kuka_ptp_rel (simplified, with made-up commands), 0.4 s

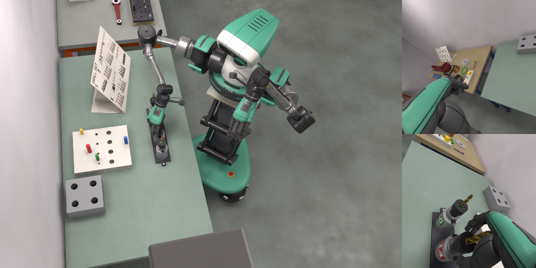R joints 120 85 -125 138 -125 60 -123, 401 -248 141, -1 -1 -100, 100 9 -1, 51, tips 15 14 125, 24 80 126, 6 80 126, -10 40 66, -22 39 59. L joints 120 38 -59 92 82 -115 50, 437 153 540, 0 0 -100, -100 0 0, 96, tips 15 12 123, 21 -106 124, 4 -106 125, -13 -107 122, -28 -104 102. Torso joints 313. Base. Camera 1299 337 1834, -49 -19 -85, -47 88 8

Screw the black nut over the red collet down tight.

R: PTP_REL {A1 -0.32, A2 2.48, A3 0.66, A4 -1.33, A5 5.17, A6 -4.57, A7 -12.26}
R: GRIP(50.6)
L: PTP_REL {A1 0.07, A2 -0.05, A3 0.02, A4 0.08, A5 0.04, A6 -0.08, A7 0.13}
